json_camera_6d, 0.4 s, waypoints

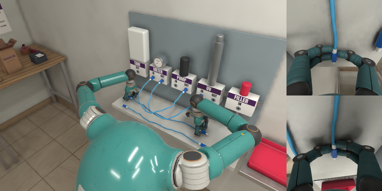R 341 215 1180, 27 79 55, 58 -58 56, 9, tips 0 -15 128, 12 10 130, -12 13 130. L -90 22 1466, -3 66 75, -75 48 -46, 9, tips 0 15 129, 12 -10 130, -12 -13 130. Base. Camera 902, -5 -80 -60
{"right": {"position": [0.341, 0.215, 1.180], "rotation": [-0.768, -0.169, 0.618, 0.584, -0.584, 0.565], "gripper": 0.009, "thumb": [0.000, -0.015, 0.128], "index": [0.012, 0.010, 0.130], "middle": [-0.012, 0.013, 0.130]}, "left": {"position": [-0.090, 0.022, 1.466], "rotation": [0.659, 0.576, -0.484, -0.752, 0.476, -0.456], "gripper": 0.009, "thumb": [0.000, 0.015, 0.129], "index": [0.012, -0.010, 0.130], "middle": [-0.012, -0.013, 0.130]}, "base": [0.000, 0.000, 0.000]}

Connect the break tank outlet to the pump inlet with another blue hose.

{"right": {"position": [0.350, 0.203, 1.140], "rotation": [-0.829, -0.108, 0.549, 0.477, -0.651, 0.591], "gripper": 0.000, "thumb": [0.000, -0.004, 0.122], "index": [0.012, 0.001, 0.125], "middle": [-0.012, 0.001, 0.124]}, "left": {"position": [-0.083, 0.002, 1.433], "rotation": [0.590, 0.619, -0.519, -0.807, 0.480, -0.345], "gripper": 0.000, "thumb": [0.000, 0.003, 0.122], "index": [0.012, 0.000, 0.124], "middle": [-0.012, -0.002, 0.125]}, "base": [0.000, 0.000, 0.000]}
